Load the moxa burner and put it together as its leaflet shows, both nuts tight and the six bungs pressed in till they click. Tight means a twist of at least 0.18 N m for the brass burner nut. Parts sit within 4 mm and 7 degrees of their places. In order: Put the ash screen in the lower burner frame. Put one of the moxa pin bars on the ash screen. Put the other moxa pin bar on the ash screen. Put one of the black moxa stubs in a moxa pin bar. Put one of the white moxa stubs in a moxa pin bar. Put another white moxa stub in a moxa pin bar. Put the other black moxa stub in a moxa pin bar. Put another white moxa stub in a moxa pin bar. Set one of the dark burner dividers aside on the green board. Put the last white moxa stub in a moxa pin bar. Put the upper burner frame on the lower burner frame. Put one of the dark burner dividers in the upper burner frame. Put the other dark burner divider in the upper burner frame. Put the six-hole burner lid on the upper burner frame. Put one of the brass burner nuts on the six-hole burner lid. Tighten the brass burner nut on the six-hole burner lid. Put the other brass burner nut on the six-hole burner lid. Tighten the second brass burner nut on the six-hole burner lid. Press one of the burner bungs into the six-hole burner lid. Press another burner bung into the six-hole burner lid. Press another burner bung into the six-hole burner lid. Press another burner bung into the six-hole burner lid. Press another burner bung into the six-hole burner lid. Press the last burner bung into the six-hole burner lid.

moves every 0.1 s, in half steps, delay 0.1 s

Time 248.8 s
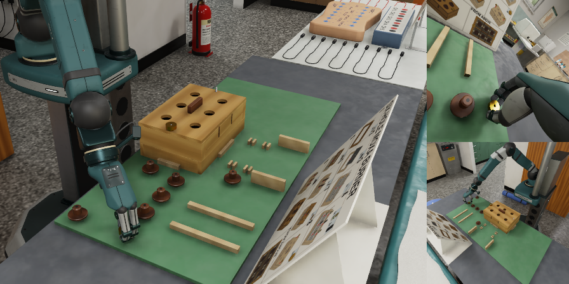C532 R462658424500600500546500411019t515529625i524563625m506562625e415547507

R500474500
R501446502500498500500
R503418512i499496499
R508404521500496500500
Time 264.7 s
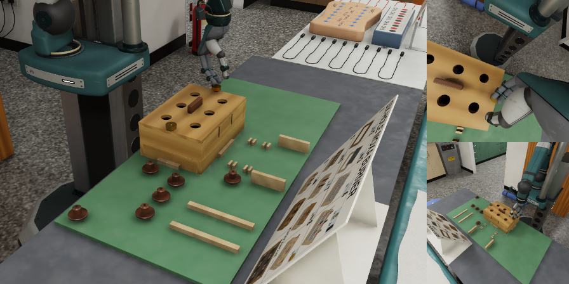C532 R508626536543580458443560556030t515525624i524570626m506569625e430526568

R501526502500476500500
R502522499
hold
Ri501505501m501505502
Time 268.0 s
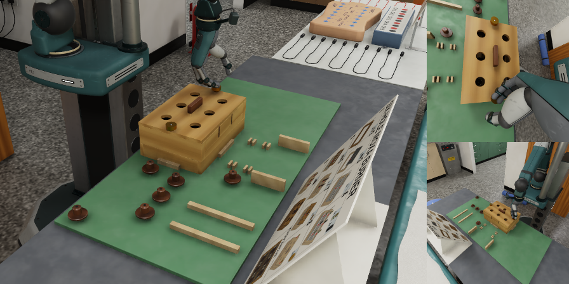C532 R509628539558580515423560480030t515525624i524569626m507570626e427525567

hold
hold
R502518499500502500500m500514503
R502514499
R502502499
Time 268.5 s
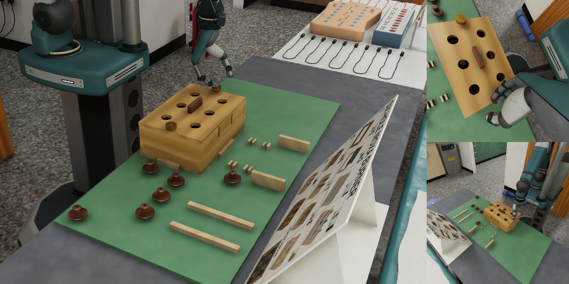C532 R509628538560580496420560505030t515525624i524569626m507569625e428525567

R501490502500494500500i502513501
R499492502500452500500m500511502
R499498502500406500500i501505500m500505501
R499502502500386500500i500502500
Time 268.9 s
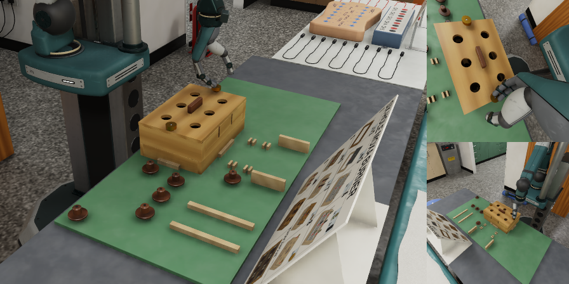C532 R509626539560580505420560493040t515525624i525579626m506579628e427525567

R499502502499382498500i500501500m501500500
R497502503499382498500i500499500m501499500
R497502503500382500500i500497500m501497500
R496502501500382500500i499495499m500495499
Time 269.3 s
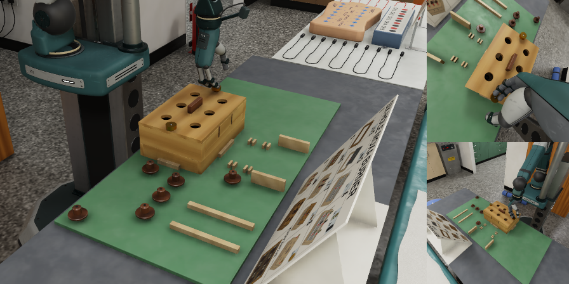C532 R508626541535580549454560435040t515525624i525580626m507579628e427525565

R496502501500380500500i499492499m499492498
R496500501499380498500i499493499m499493498
R496500499500382500500i499495500
R496498499500382500500m500498499
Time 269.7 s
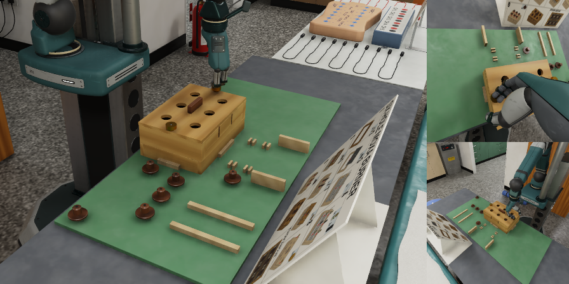C532 R505626542483580558522560423032t515525624i524572625m506571626e431527563

R496500499500382500500
R497500497500380500500
R498500494500380500500
R498502494500382500500
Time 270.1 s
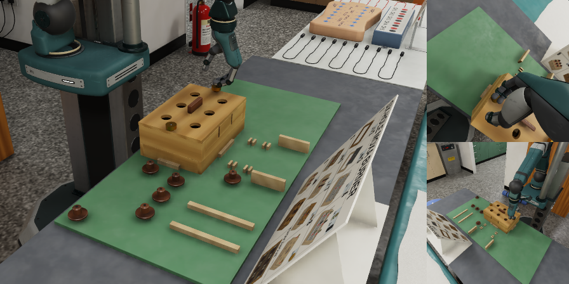C532 R503626540445580524573560469030t515525624i524570626m506569625e434530563

R499500496500382500500
R499500498500382500500
R501500496500382500500
R501500496500382500500
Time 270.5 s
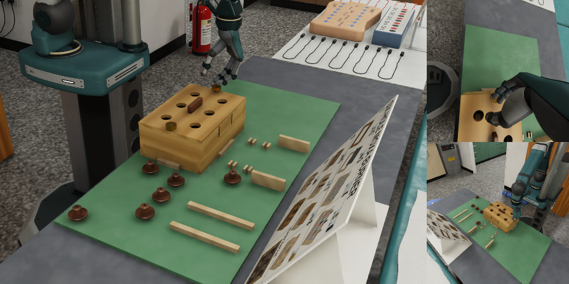C532 R503626537447580472571560537030t515525624i524570626m506569625e436530564

R501500498500382500500
R504500499500382500500
R504500499500382500500
R504498499500380500500
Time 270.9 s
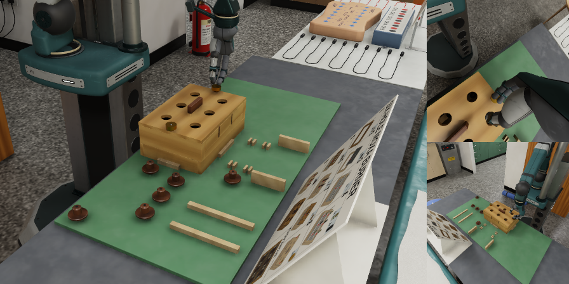C532 R505626535488580441516560578030t515525624i524570626m506569625e434529566

R504500501500380500500
R505500503500382500500
R503502503501390502500
R502514501501430502500
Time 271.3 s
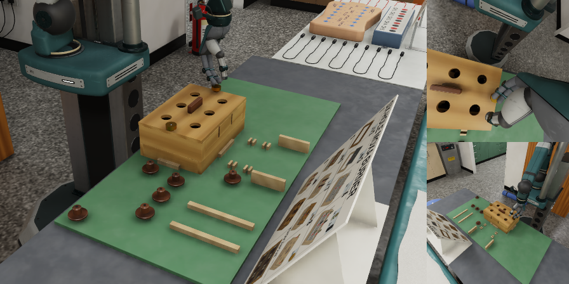C532 R508626536539580453449560562030t515525624i524570626m506569625e430526568

R500528500500474500500
R500522500
hold
Ri501506501m500506502
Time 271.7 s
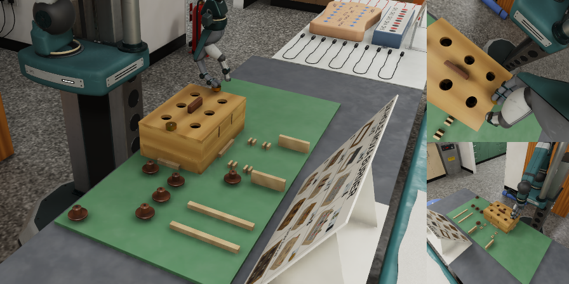C532 R508629537551580468432560543025t515525624i523565624m506565623e430526568

Ri501507501m500507503
R503510497500510500500i501508501m500508503
R501510498500550500500i501509502m501509504
R501510496499594498500m501510504
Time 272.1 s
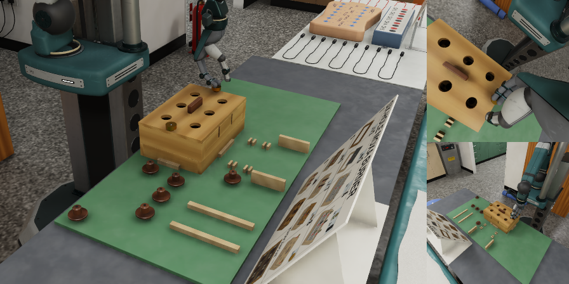C532 R508629537548580465435560547025t515525624i523565624m506565624e430526567

R499512496499616498500i502509502
R497512497500622500500i502510502m501510503
R497512497500622500500m500511503
R495512497500622500500i502511502m500512503
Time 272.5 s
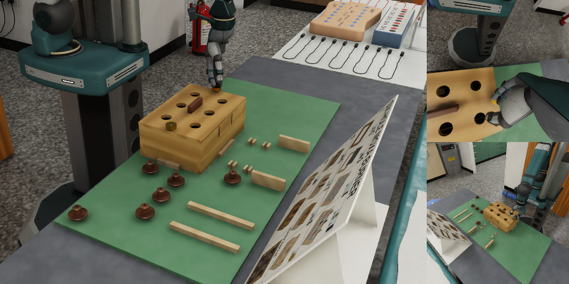C532 R506629536506580440492560579026t515525624i524566625m507566624e433528567

R496512499500622500500
R496514501500620500500i502512502m500512503
R496514501500620500500m500513504
R496514501500622500500i502513502
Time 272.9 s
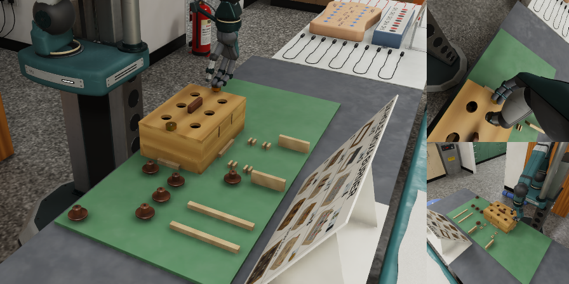C532 R504629536458580457557560556027t515525624i524566625m506567624e436530565

R497514503501622502500m501514504
R497514503501622502500i502514501
R499514502501622502500m501514503
R499514504501620502500i502514501m501515503
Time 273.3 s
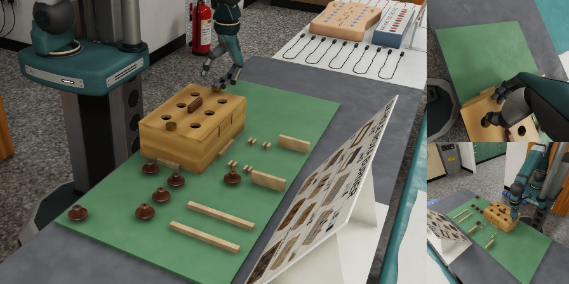C532 R503628539441580506580560491028t515525624i524567625m506567625e436531563

R499514504501620502500i502514502
R501514504501622502500
R503516503501622502500
R503516503502620501500m501514504
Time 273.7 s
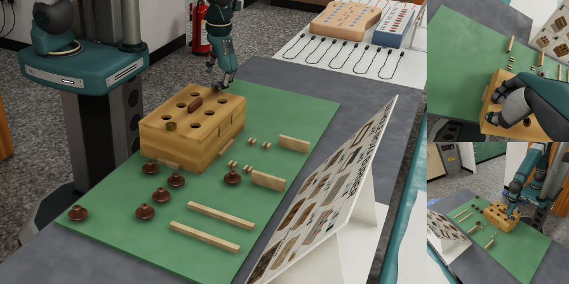C532 R504628541468580550544559433029t515525624i524569625m506569625e433529562

R503516503502622501500i502514502
R504516501502622501500
R504516501502620501500
R504516501503622503500m501514504
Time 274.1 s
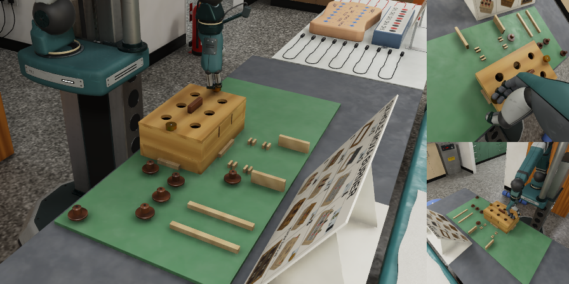C532 R507628541520580557476560424029t515525624i524569625m506569625e429526564

R504516499503622503500
R504518499501620502500
R501518498500620500500
R501518498501614502500
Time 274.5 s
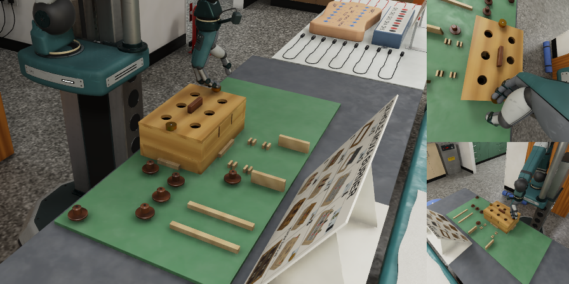C532 R509628540557580522426561471030t515525624i524570626m507570626e427525566

R502518499501572502500
R502518499500526500500i501513501
R502518499500506500500
hold
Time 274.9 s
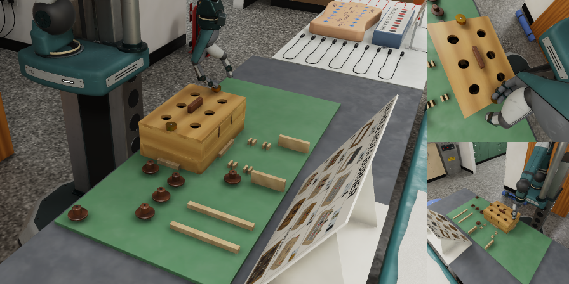C532 R509628538560580497420560504030t515525624i524570626m507570626e428525567

hold
R500502500
R500490500500494500500
R501492502500452500500i501510501m500511502
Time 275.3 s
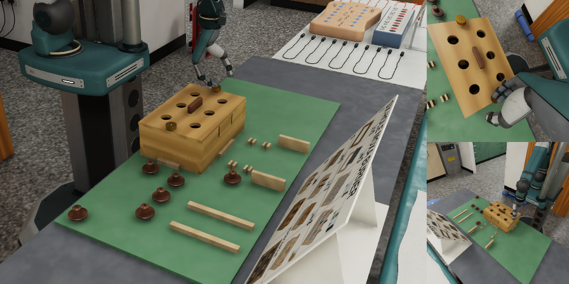C532 R509627538560580497420560504035t515525624i524574626m507574627e428525567

R499498504499408498500i501504501
R499502502499386498500m500504500
R499502502500382500500i501500500m500501500
R499502502500380500500i500499500m500499500
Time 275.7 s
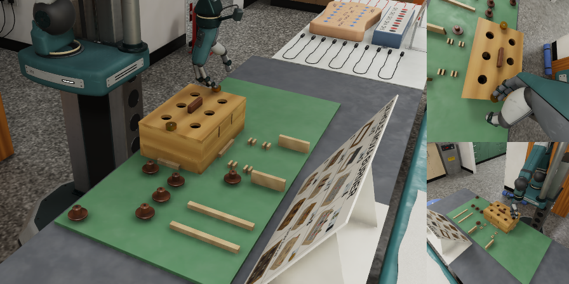C532 R509626540549580535435560453040t515525624i525579627m507580628e426525567

R497502503500380500500i500497500m500497499
R496502501499382498500i499495500m500495499
R496502501499382498500i499492499m500492498
R496500501500382500500i499493498m500493498
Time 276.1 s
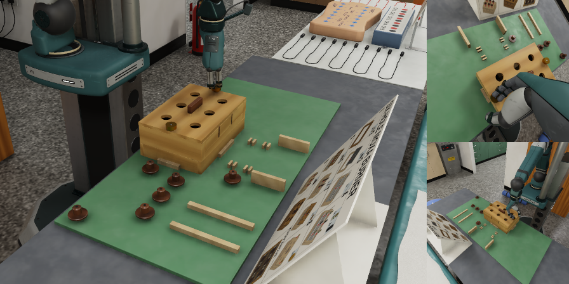C532 R506626542503580560495560420036t515525624i525575627m507576627e429526564

R496500499500382500500
R495500497500382500500m500498499
R495500497500380500500
R498500499500380500500
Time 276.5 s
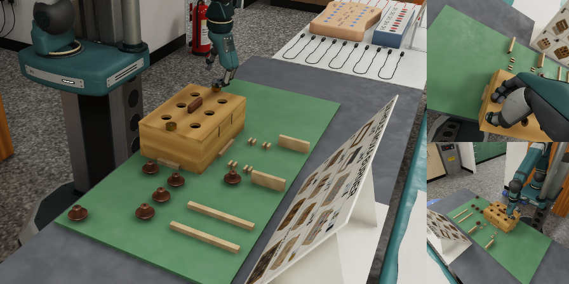C532 R503626541455580541559560446030t515525624i524569625m507570625e433529563

R497500497500382500500
R497500497500382500500
R499500496500382500500
R501500496500382500500
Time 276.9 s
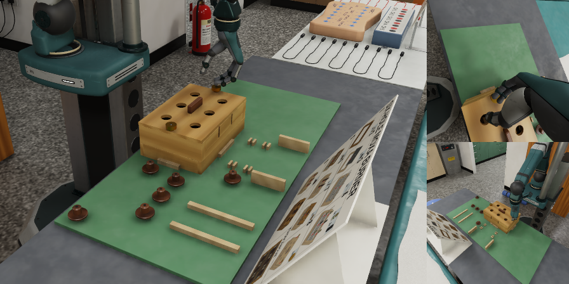C532 R503626538441580491579560512030t515525624i524569625m507570625e435530563

R501500496500382500500
R501500496500382500500
R503500497500380500500
R503500497500382500500
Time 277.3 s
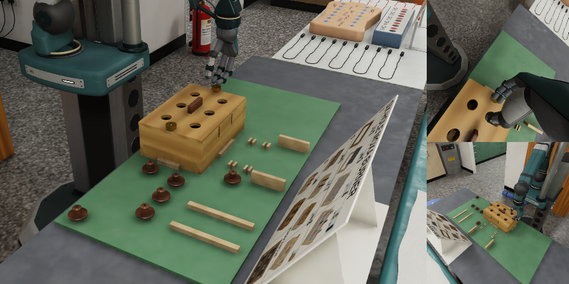C532 R504626536470580448541560569030t515525624i524569625m507570625e435530565

R504500499500382500500
R504500501500380500500
R504500501500380500500
R502500501500382500500
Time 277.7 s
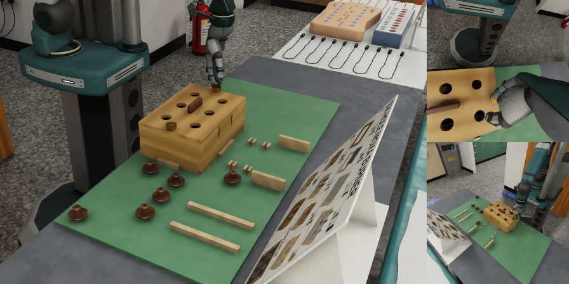C532 R507627535522580444472560575030t515525624i524569625m507570625e432527567

R502502501501390502500
R502514501501430502500
R501526502500474500500
R501520502
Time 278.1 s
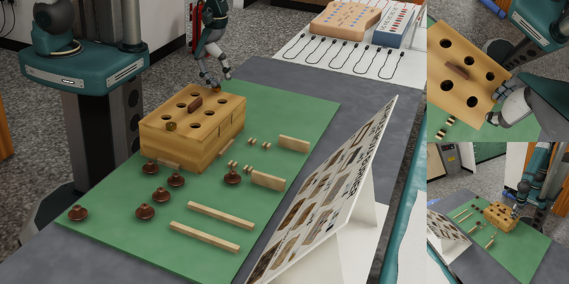C532 R508628537550580468432560543029t515525624i524568625m506568625e430526568

R504514499i500502501
Rm500505502
Ri500505502m500506503
R506510498499510498500i500506502m500507503
